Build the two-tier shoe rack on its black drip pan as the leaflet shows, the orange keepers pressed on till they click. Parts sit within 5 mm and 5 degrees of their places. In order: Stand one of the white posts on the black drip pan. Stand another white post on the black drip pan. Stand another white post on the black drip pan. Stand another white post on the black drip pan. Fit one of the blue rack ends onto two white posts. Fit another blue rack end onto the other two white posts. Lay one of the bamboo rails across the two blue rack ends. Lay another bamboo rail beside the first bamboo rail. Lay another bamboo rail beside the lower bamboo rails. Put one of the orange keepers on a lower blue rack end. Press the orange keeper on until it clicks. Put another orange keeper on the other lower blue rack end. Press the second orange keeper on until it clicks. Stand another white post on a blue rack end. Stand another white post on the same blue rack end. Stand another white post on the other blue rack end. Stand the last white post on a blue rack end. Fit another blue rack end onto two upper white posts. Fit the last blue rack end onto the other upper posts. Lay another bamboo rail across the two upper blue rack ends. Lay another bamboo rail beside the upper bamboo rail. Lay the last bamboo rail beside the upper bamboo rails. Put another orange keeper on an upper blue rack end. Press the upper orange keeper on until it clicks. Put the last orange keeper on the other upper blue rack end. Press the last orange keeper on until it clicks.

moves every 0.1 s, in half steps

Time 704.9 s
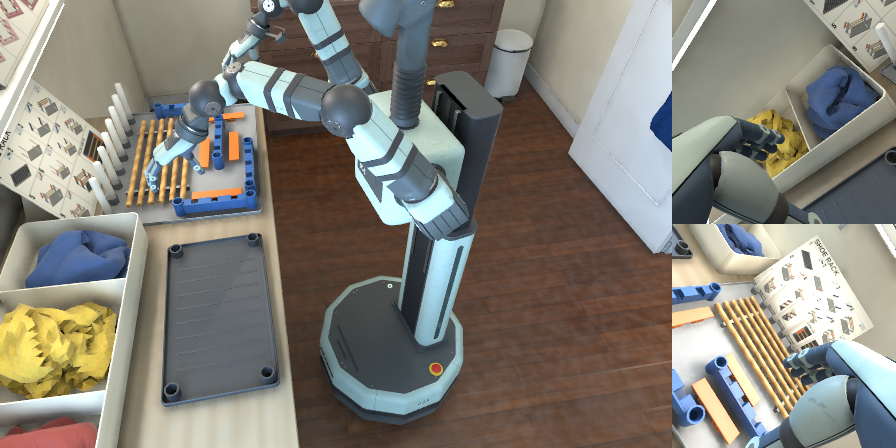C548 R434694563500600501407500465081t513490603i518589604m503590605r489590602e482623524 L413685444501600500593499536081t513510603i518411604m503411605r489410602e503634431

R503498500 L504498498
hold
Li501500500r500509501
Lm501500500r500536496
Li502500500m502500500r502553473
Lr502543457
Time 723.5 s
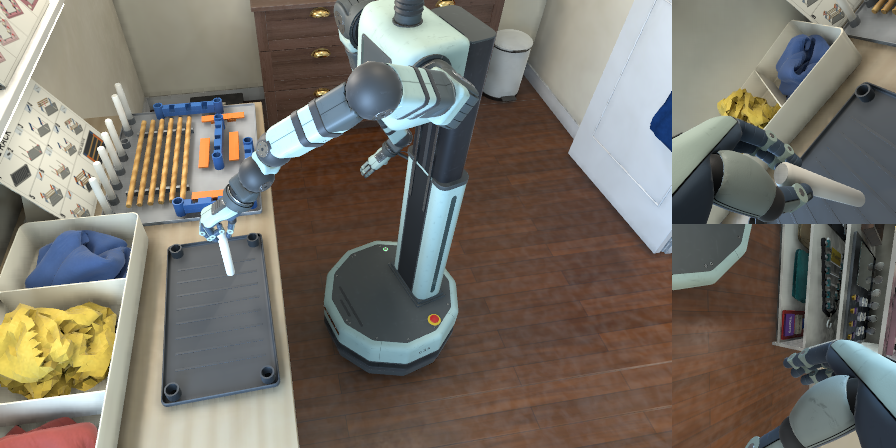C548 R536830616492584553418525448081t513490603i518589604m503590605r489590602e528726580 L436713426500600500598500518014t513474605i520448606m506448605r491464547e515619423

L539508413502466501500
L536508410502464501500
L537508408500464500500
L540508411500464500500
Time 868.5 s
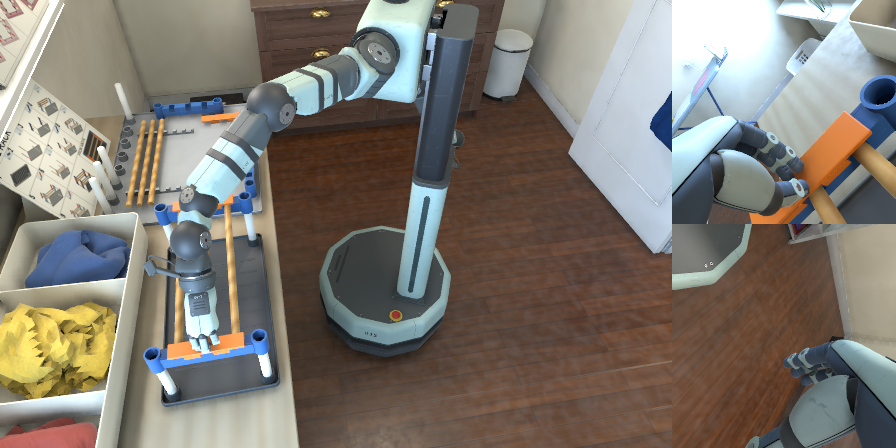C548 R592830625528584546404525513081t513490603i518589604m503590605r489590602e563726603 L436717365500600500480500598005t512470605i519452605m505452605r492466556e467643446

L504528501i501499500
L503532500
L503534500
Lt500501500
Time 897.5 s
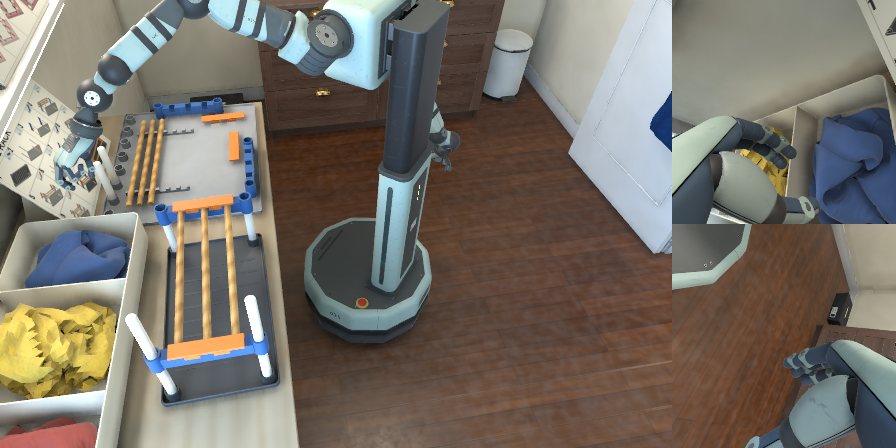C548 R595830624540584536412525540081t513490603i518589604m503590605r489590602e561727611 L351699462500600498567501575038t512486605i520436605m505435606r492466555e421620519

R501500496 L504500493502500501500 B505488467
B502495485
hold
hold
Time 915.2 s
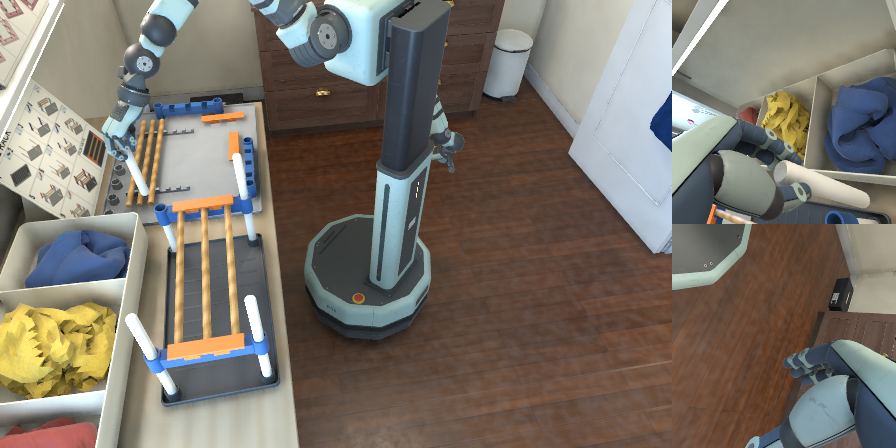C548 R599830623542584534414525545081t513490603i518589604m503590605r489590602e564727612 L382683463500600500558499582013t512473604i520447605m505448605r492464546e437598530

L558482452
L541494466
L524502484
hold
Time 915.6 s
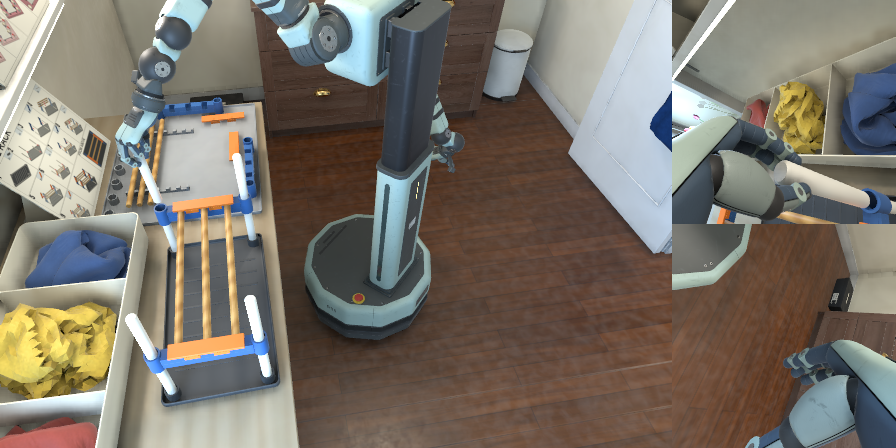C548 R599830622542584534414525545081t513490603i518589604m503590605r489590602e564727612 L393680454500600501558499582013t512473604i520447605m505448605r492464546e441595525

hold
hold
hold
hold
L502496501
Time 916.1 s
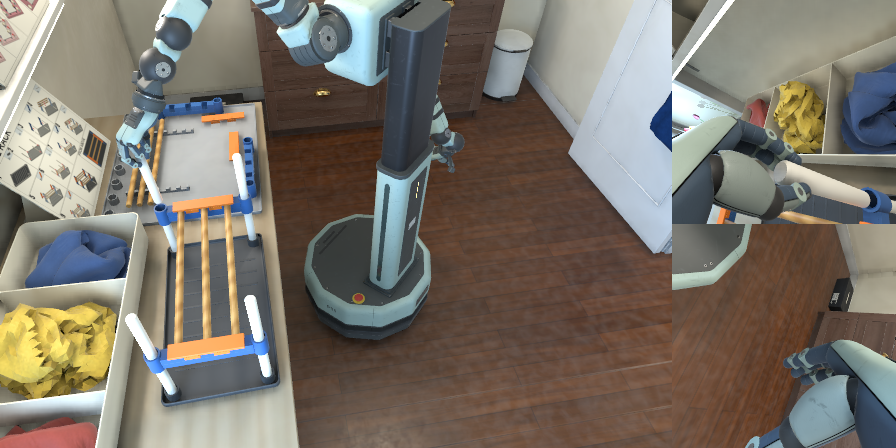C548 R599830623542584534414525545081t513490603i518589604m503590605r489590602e564727612 L393680454501600500558499582013t512473604i520447605m505448605r492464546e441595525

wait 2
L500498503
hold
L502500501499500502500
L503506505496500502500
L506512508495500503500
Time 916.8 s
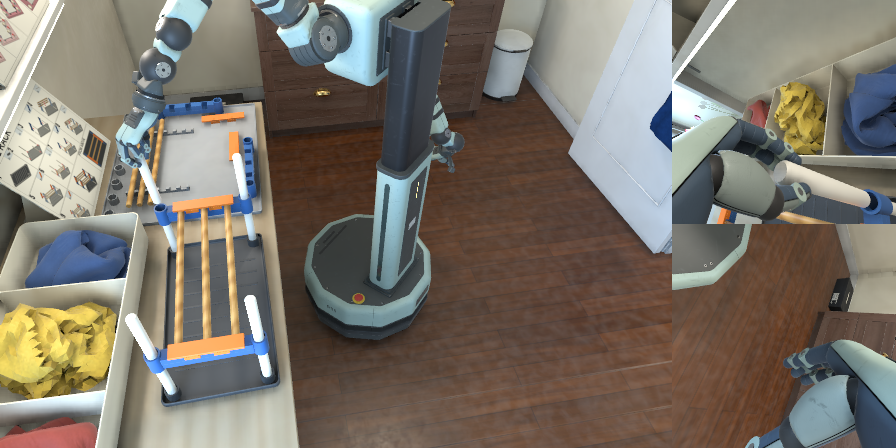C548 R599830622542584534414525545081t513490603i518589604m503590605r489590602e564727612 L393681454500600499558501582013t512473604i520447605m505448605r492464546e441596526

L505510509495500503500
L503510505
L503520503
L503532500
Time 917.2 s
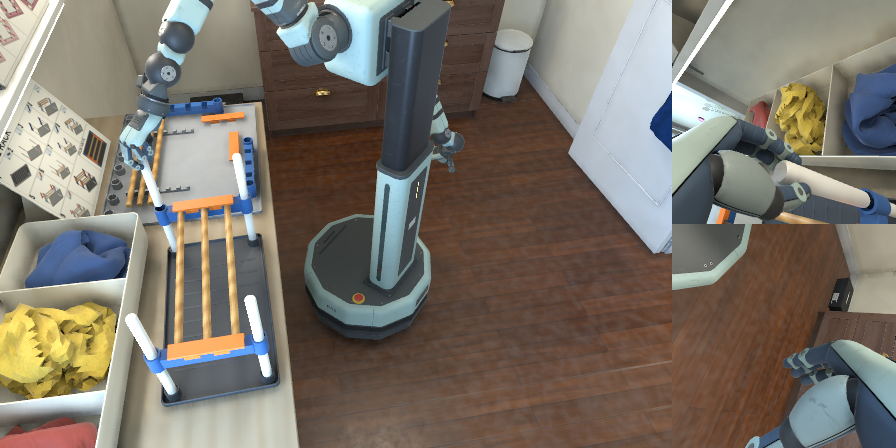C548 R599830623542584534414525545081t513490603i518589604m503590605r489590602e564727612 L393684455498600497558503581013t512473604i520447605m505448605r492464546e439596526

L502538501
L502534501
L500520503
hold
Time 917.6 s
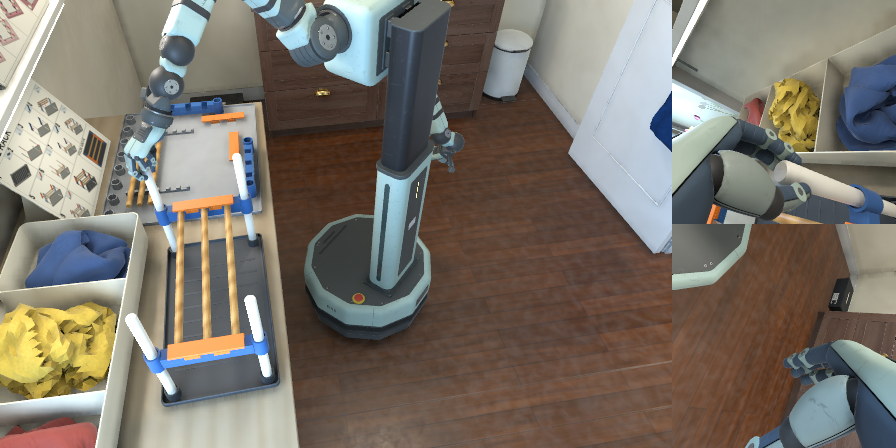C548 R599830622542584534414525545081t513490603i518589604m503590605r489590602e564727612 L393691455498600497558503582013t512473604i520447605m505448605r492464546e436599524

L503498503
hold
hold
hold
Lt500494499i499503499m500503499
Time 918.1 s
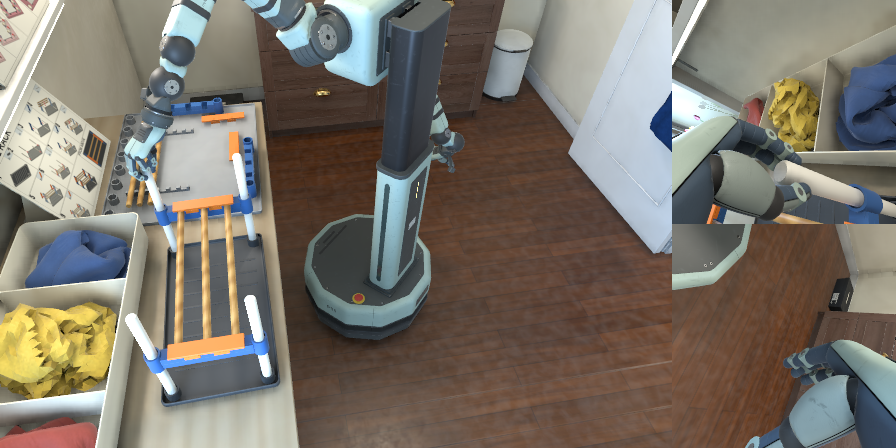C548 R599830623542584534414525545081t513490603i518589604m503590605r489590602e564727612 L393691455498600497558503582013t512473604i520447605m505448605r492464546e436599524

L502496501t500501500i500501500m500501500
L502492501i500499500m500499500
L502490501
L503480503t500500499i500498500m500498500
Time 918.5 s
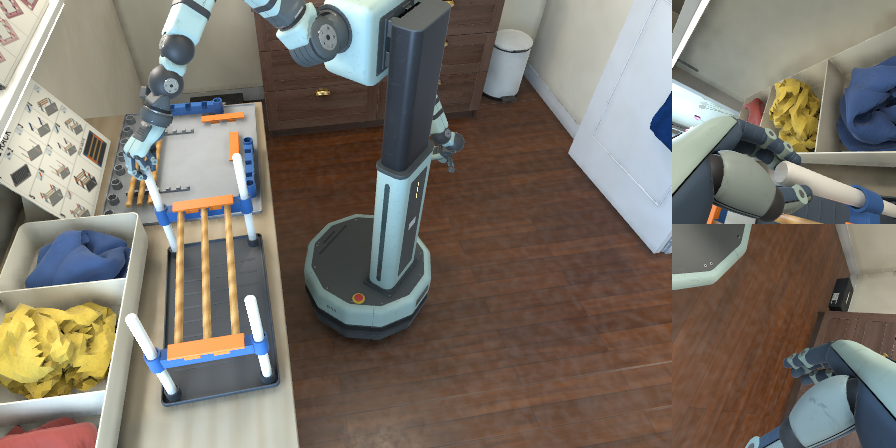C548 R599830623542584534414525545081t513490603i518589604m503590605r489590602e564727612 L393690455499600497558503582017t512475605i520446605m505446606r492464546e437599524

L503468503t500501500
L501456508500502500500t500505500i500495500m500495500
L499452517500506500500t500508500i500492500m500492500r500501504
L496462536500516500500t500510500i500490500m500490500r500502506
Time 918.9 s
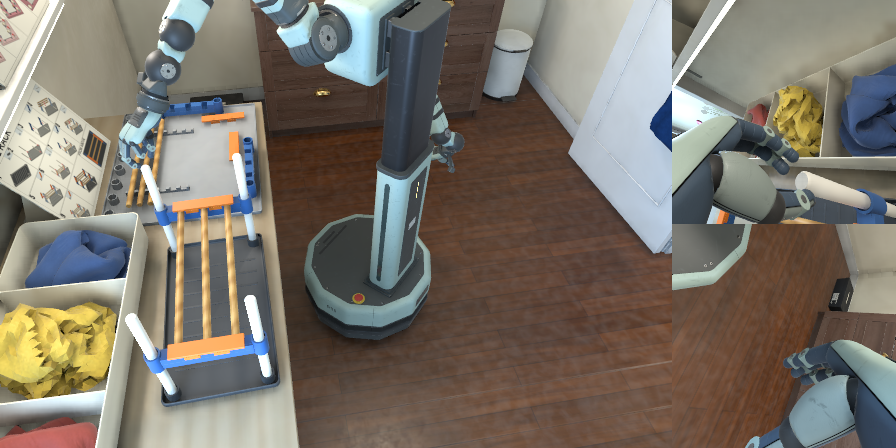C548 R599830623542584534414525545081t513490603i518589604m503590605r489590602e564726612 L393681457498600497560503580029t512481604i520439605m505440606r492465549e440596527

L495480556500524500500t500511500i500490500m500490500r500502507
L493504575500532500500i500494500
L489522582500536500500r500500503e504498529
L487534588501538498500m501499500
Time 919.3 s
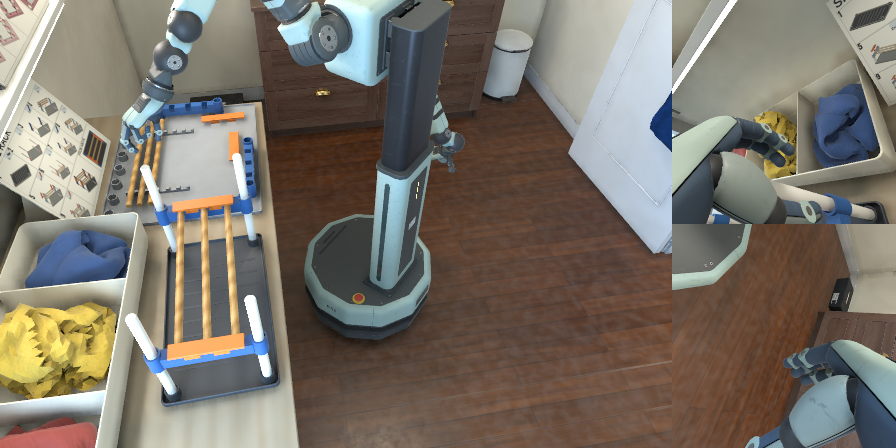C548 R599830623542584534414525545081t513490603i518589604m503590605r489590602e564727612 L391683472498600498577503564046t512490605i520432605m505432606r492466555e444593533

L488538589501538498500
L488538589500538500500
L490538588500538500500
L488536589500538500500
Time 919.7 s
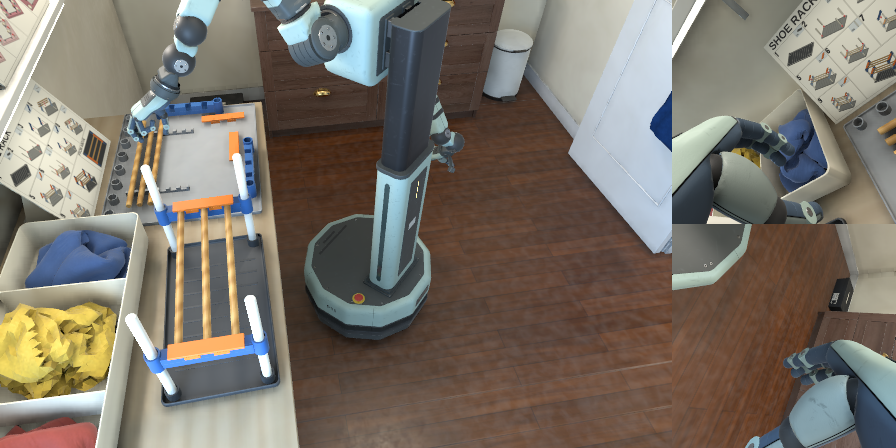C548 R599830623542584534414525545081t513490603i518589604m503590605r489590602e564727612 L388690489498600498590502544046t512490604i520431605m506432606r492466555e443594537

L488536589503538500500
L488538589503538500500
L490538588500538500500
L488536586500540500500
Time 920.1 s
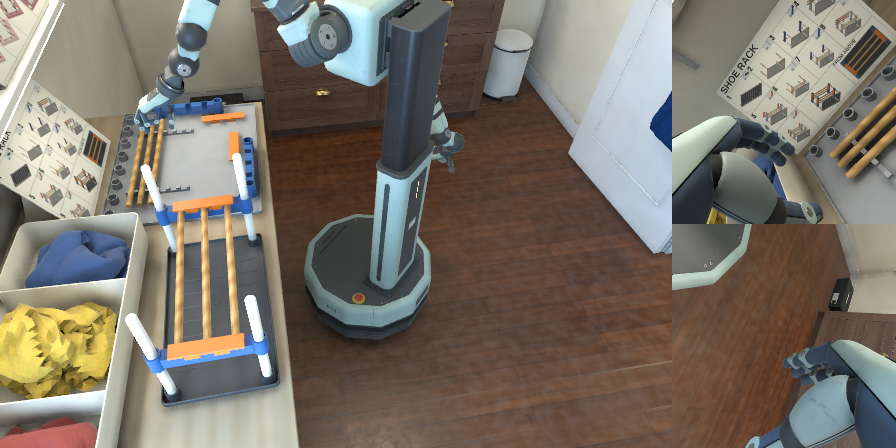C548 R599830623542584534414525545081t513490603i518589604m503590605r489590602e564727612 L385699509498600499599502514046t512490604i520431605m506432606r492466555e440596540

L488536589500540500500
L488538589500538500500
L488538589500538500500
L487536588501538498500
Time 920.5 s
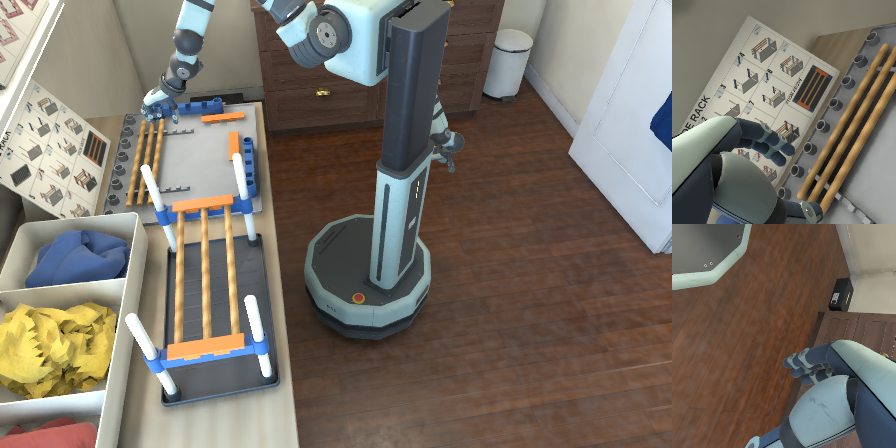C548 R599830623542584534414525545081t513490603i518589604m503590605r489590602e564727612 L382707528499600500599501486046t512490604i520431605m506432606r492466555e435601543

L488536586501538498500
L490536588500538500500
L490538588502538501500
L490536588500538500500
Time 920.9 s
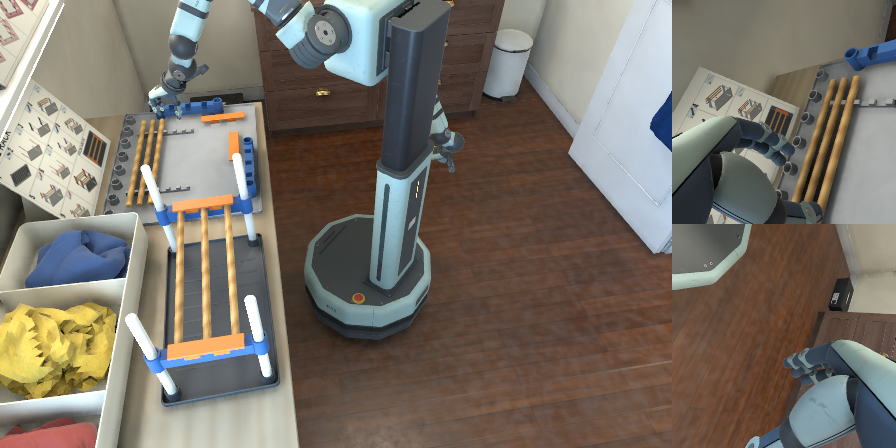C548 R599830623542584534414525545081t513490603i518589604m503590605r489590602e564727612 L380714543499600500593501463046t512490604i520431605m506432606r492466555e430607547

L490536588500538500500
L488536589500538500500
L490536588500538500500
L490536588500538500500
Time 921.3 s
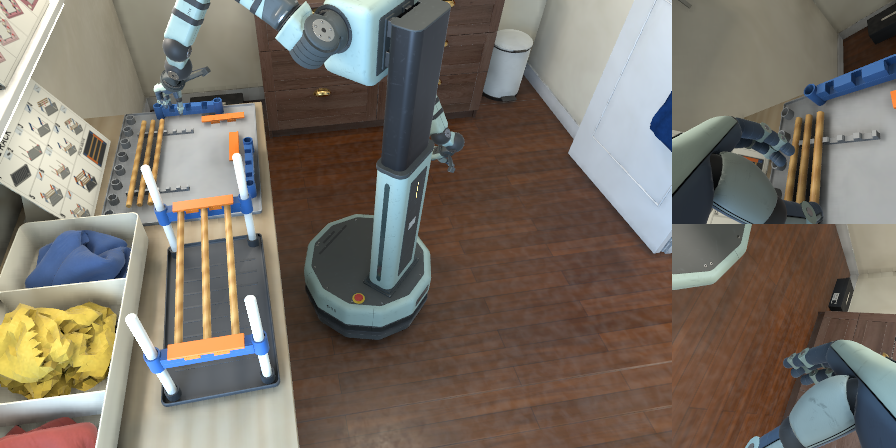C548 R599830623542584534414525545081t513490603i518589604m503590605r489590602e564727612 L377723564500600500577500436046t512490604i520431605m506432606r492466555e426615553

L490536588500538500500
L488536586500538500500
L488536586502538501500
L490536588502538501500
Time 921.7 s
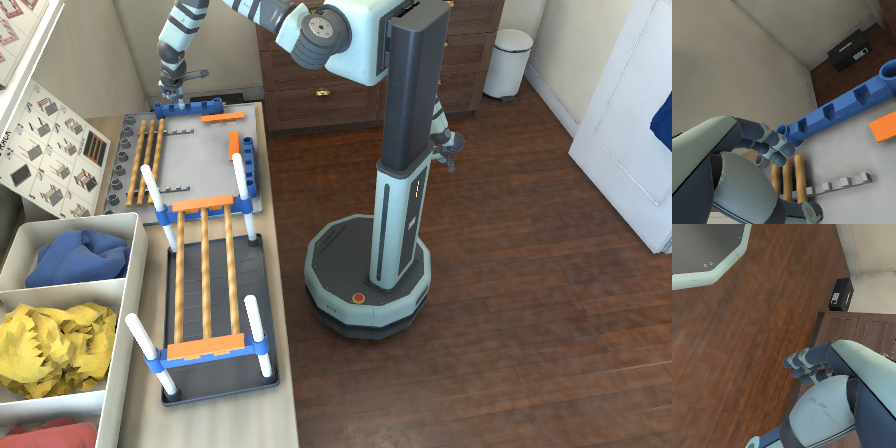C548 R599830623542584533414525545081t513490603i518589604m503590605r489590602e564727612 L374732582500600501557500418046t512490604i520431605m506432606r492466555e422625559

L488536589500538500500
L488534589500538500500
L488536586500538500500
L491534580499536502500
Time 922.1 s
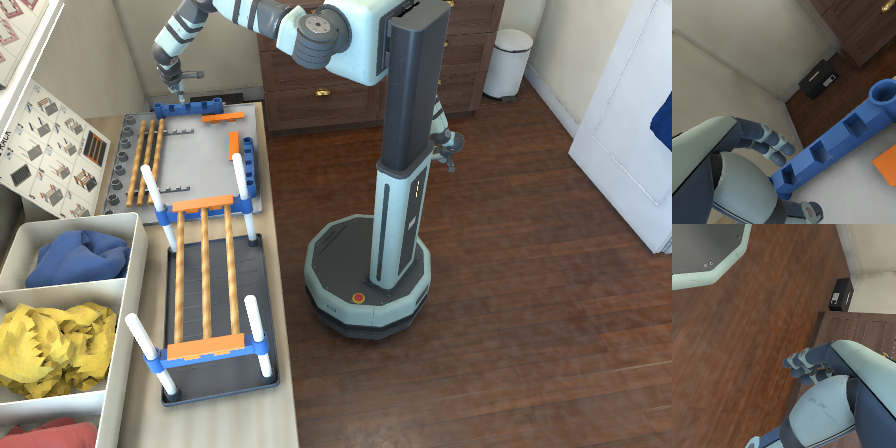C548 R599830623542584533414525545081t513490603i518589604m503590605r489590602e564727612 L371740600501600500532500405046t512490604i520431605m506432606r492466555e419638564

L490530575500532503500
L491522558502524501500
L495514537502516501500
L497506519500508500500
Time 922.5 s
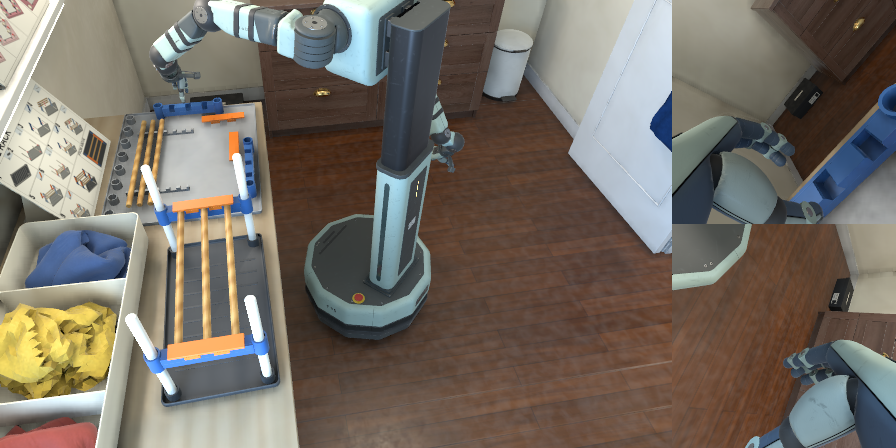C548 R599830623542584533414525545081t513490603i518589604m503590605r489590602e564727612 L369744611500600500516500401046t512490604i520431605m506432606r492466555e417652565

hold
hold
L501496498502500501500
hold
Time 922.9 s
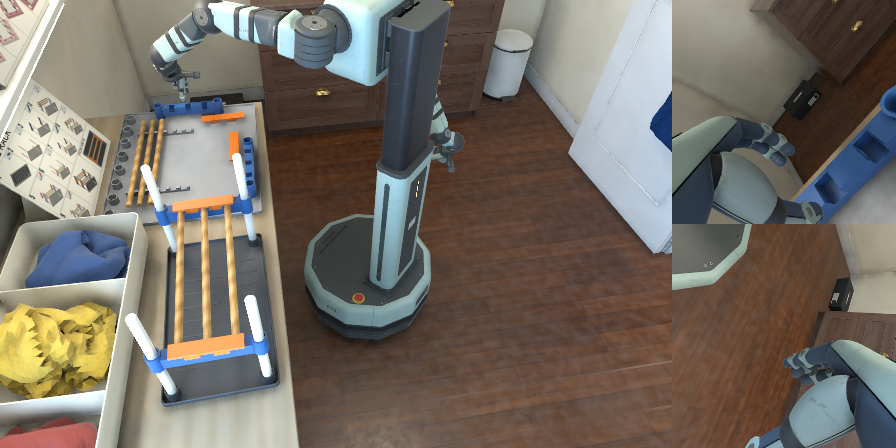C548 R599830623542584533414525545081t513490603i518589604m503590605r489590602e564727612 L369744612500600500516500401046t512490604i520431605m506432606r492466555e417653565

L501498498
hold
hold
L503500497
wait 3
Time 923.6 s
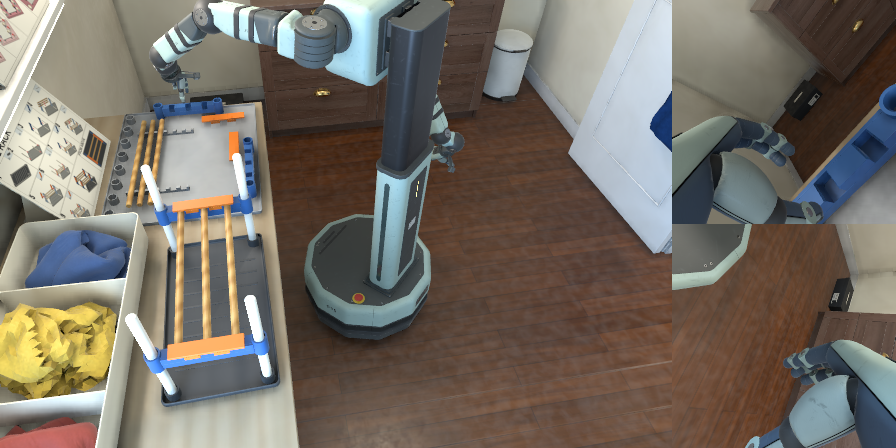C548 R599830623542584533414525545081t513490603i518589604m503590605r489590602e564727612 L369744611500600500516500401046t512490604i520431605m506432606r492466555e417653565

L508514496498500499500t501496500i500504500m500504500
L512532495498502499500t501495500i500505500m500506500
L511548496t500495500i500505500m500506500
L504552498t500496500i500506500m500506500
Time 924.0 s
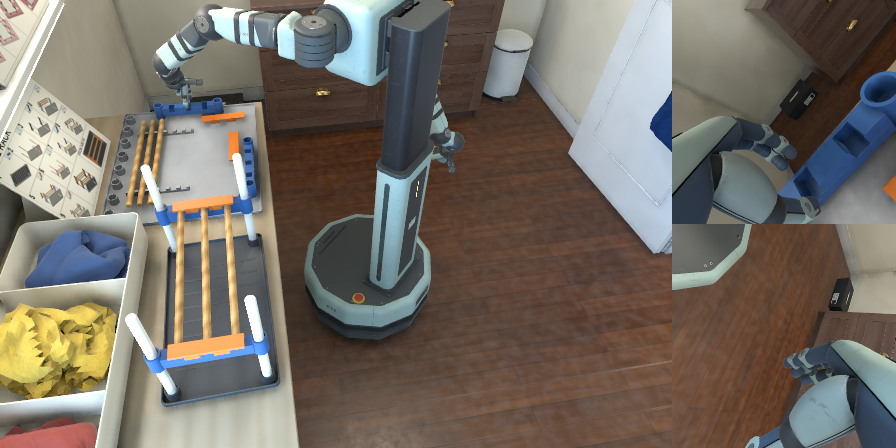C548 R599830623542584533414525545081t513490603i518589604m503590605r489590602e564727612 L371752611501600499515499401036t513485605i520437605m506438606r492466555e417658565

L501546498t500496500i500506500m500506500
L501534498t500496500i500506500m500506500
L501520498t500496500i500506500m500506500
L503510500t500496500i500506500m500506500
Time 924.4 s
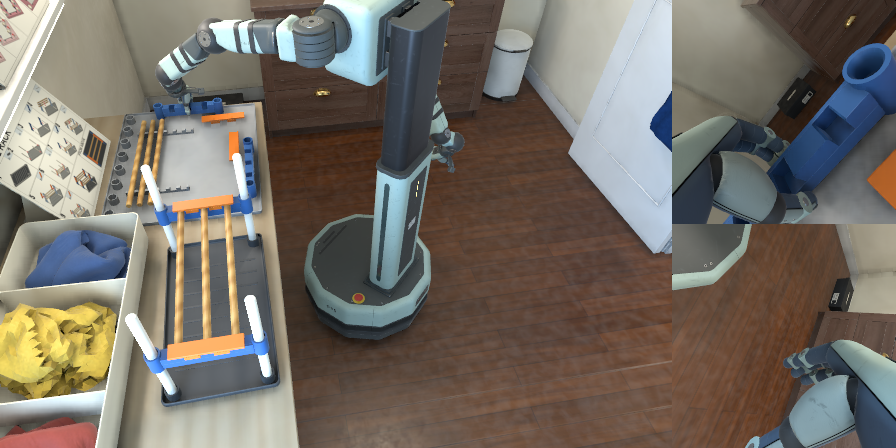C548 R599830623542584533414525545081t513490603i518589604m503590605r489590602e564727612 L370758611501600499515499401024t513481605i520444606m506445606r492466555e417666563

Lt500495500i500506500m500500499
Lt500498500i500506500
Lt500493499i499503499m499505499
Lt501481494i498509496m499511496r500500498
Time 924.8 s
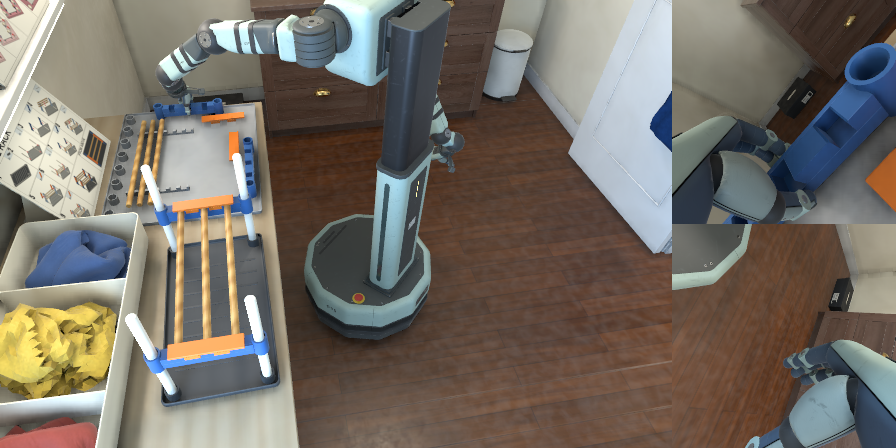C548 R599830623542584533414525545081t513490603i518589604m503590605r489590602e564727612 L371758611501600499515499401020t512480605i520447606m505447605r492466555e417667563

Lt503471489i497514494m499515494
Lt504469487i498515494m499515493r500500497
Li498516494m499516493
Lr500500498
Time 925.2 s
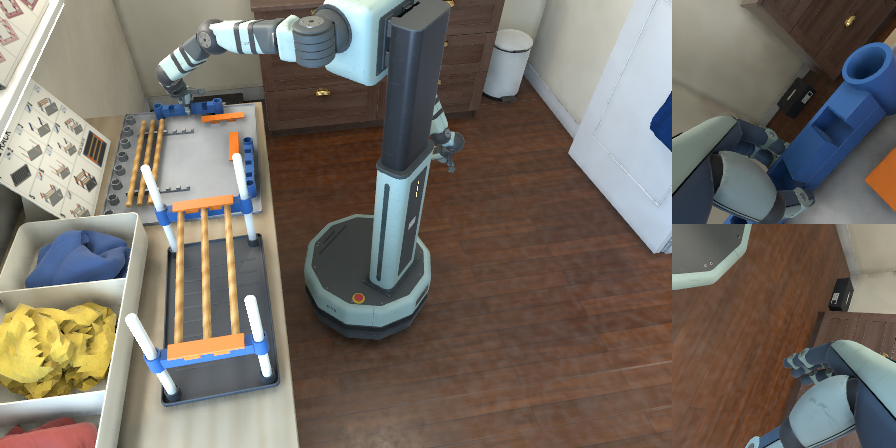C548 R599830623542584534414525545081t513490603i518589604m503590605r489590602e564727612 L371759611501600499515499401018t512478604i521448605m503448605r492466552e417667563

L501494498r500500498
L503476497500498500500r500500498
L501454493500496500500
L499440476500490500500r500500498
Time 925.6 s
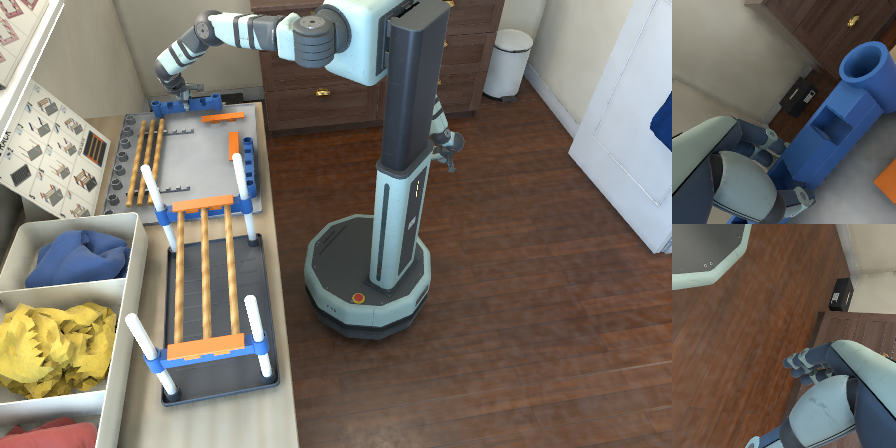C548 R599830623542584534414525545081t513490603i518589604m503590605r489590602e564727612 L370753610501600499517499401018t513478604i521448605m503448605r492466550e417661564

L500440453500480500500
L499446432499470502500
L500456419499464502500t502470487r500499499
L497462412500462500500e506434487
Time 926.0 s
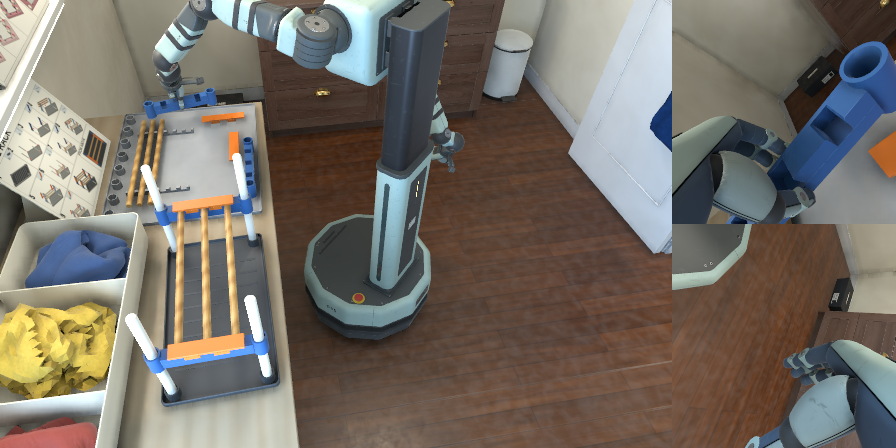C548 R599830623542584534414525545081t513490603i518589604m503590605r489590602e564727612 L370743596500600499538499408018t513479604i521448605m503448605r492465548e418643563

L497462412500460500500
L497462412500460500500
L497462412500460500500r500499499
L497462412500462500500
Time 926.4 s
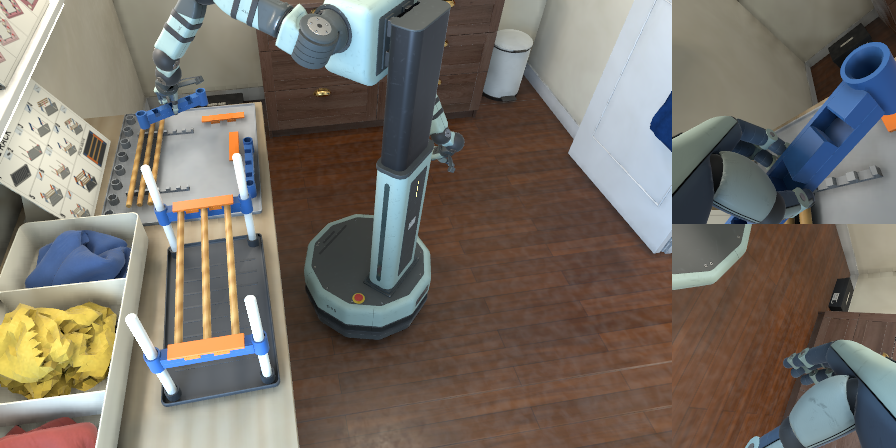C548 R599830623542584534414525545081t513490603i518589604m503590605r489590602e564727612 L369735578500600500563500422018t512479604i521448605m503448605r492464547e419631559

L497460412498460499500
L497462412498460499500
L496462414500460500500
L496462414500462500500
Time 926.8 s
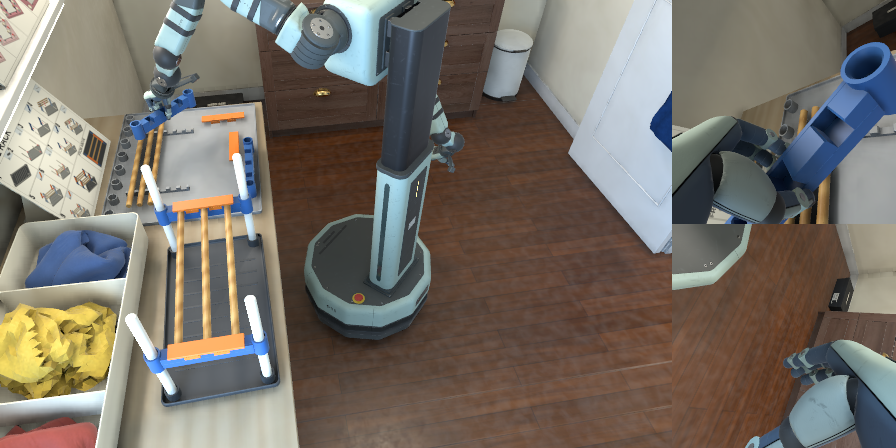C548 R599830623542584534414525545081t513490603i518589604m503590605r489590602e564727612 L368727560501600500582499443018t512479604i521448605m503448605r492464547e421622552

L497460412500462500500
L499460413500460500500
L499462413499460502500
L498462415499460502500
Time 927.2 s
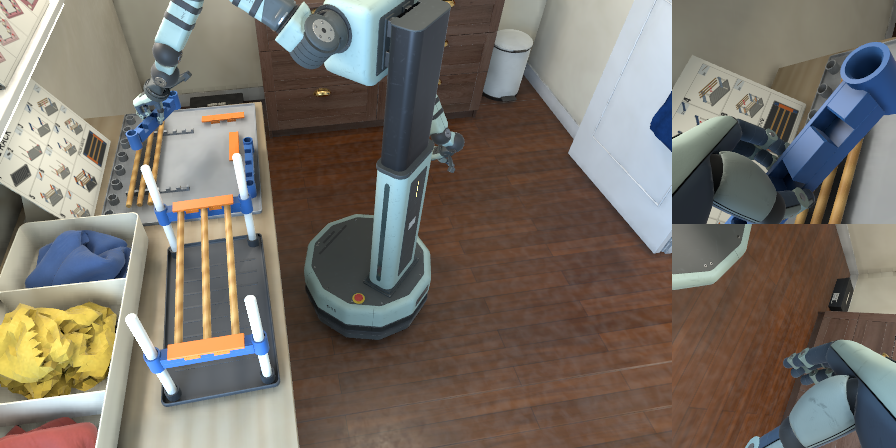C548 R599830623542584534414525545081t513490603i518589604m503590605r489590602e564727612 L367720542500600499595500468018t512479604i521448605m503448605r492464547e424614546

L496462414500460500500
L497460412500460500500
L499460413500462500500
L499460413500462500500
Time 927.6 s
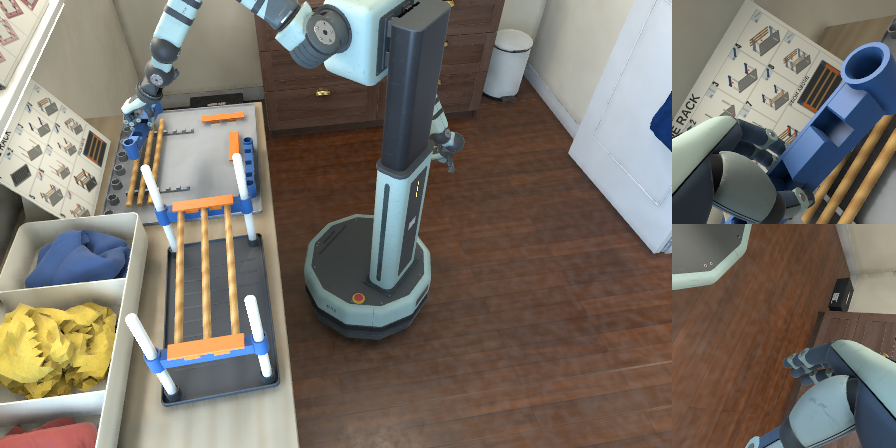C548 R599830623542584534414525545081t513490603i518589604m503590605r489590602e564727612 L366713526500600500600500493018t512479604i521448605m503448605r492464547e427609541

L499462413500460500500
L499462413499460502500
L498462415499460502500e509488489
L498460415500462500500e507492488
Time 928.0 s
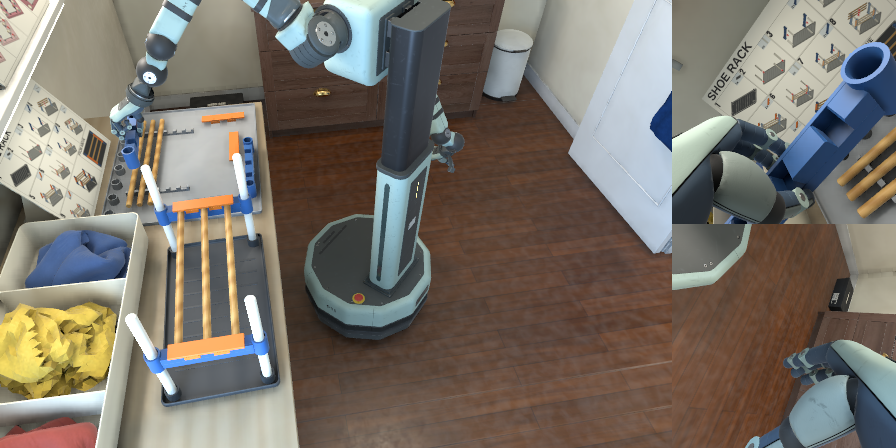C548 R599830623542584534414525545081t513490603i518589604m503590605r489590602e564727612 L366705506500600500597500525018t512479604i521448605m503448605r492464547e430605537

L498460415500462500500t502470488i496516494m502516492e506492484
L501462415500460500500
L499462413500460500500m500515493
L499462413499460502500i499514494m497513494
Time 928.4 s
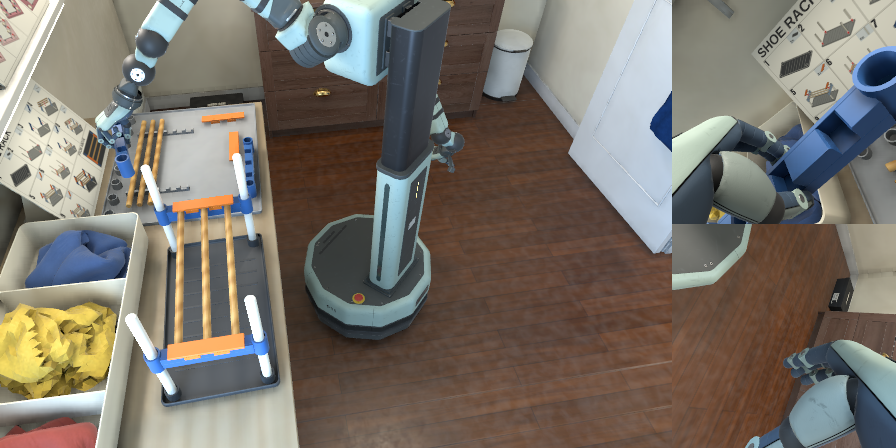C548 R599830623542584534414525545081t513490603i518589604m503590605r489590602e564726612 L365698490500600500588499548018t511479604i518449605m508448605r492464547e430604533

L499460413499460502500
L499460413500460500500
L498460415500460500500t505469487m497515493
L501462415500462500500
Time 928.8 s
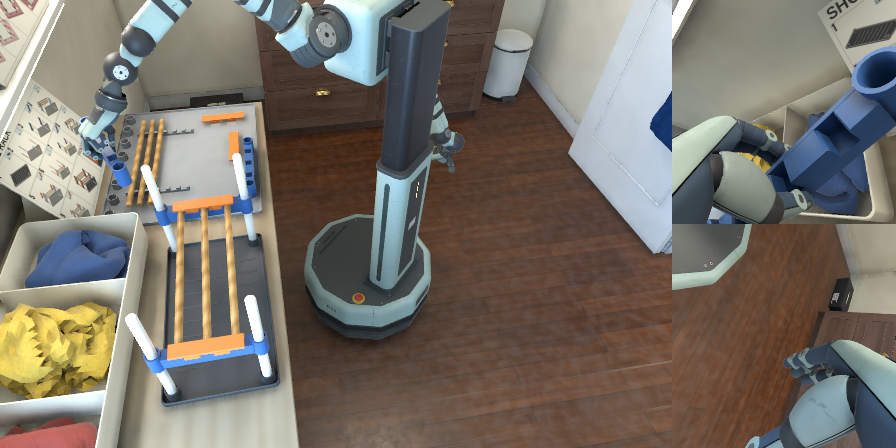C548 R599830623542584534414525545081t513490603i518589604m503590605r489590602e564726612 L364691472500600500570500571018t510479604i520449605m507447605r492464547e430605527

L501462415500462500500
L502464413499460502500
L503464414499460502500t506469488m500516492
L505466416500460500500
